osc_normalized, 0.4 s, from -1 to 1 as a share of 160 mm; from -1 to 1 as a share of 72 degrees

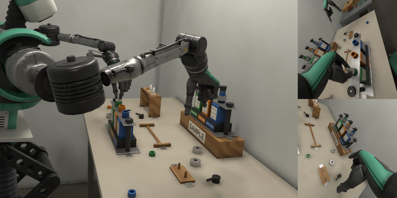R 508 -382 1038, 0 -1 -100, 91 42 -1, 71, tips 15 -12 123, 15 105 124, 6 43 75, -10 41 66, -21 39 59. L 449 64 964, 1 -1 -100, -31 95 -1, 2, tips 16 -34 124, 16 -58 126, 6 -44 68, -10 -41 61, -21 -40 55. Base. Camera -45 -1045 1293, 48 83 -27, 87 -49 6

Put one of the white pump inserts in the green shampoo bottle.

[0.000, 0.000, 0.000, 0.000, 0.000, 0.000, -0.49, 0.000, 0.000, 0.000, 0.000, 0.000, 0.000, 0.000, 0.000, 0.000, 0.000, 0.000, 0.000, 0.000, 0.000, 0.000, 0.001, 0.000, 0.006, 0.000, 0.000, 0.000, 0.85, -0.001, 0.029, 0.001, -0.001, -0.032, 0.000, 0.000, 0.000, 0.000, 0.000, 0.000, 0.000, 0.000, 0.000, 0.000, 0.000, 0.000, 0.000]
